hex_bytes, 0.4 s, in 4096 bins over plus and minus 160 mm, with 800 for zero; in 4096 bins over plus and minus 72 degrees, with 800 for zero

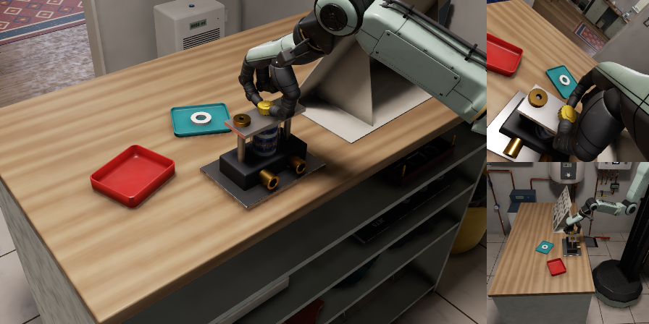R 53 494 776, -1 100 0, -63 -1 78, 11, tips 24 34 129, 25 75 131, 8 53 76, -13 50 68. Camera 628, 1 62 79, 100 -2 0

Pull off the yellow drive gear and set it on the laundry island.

807800769800800800FFF800800800800800800800800800800800800
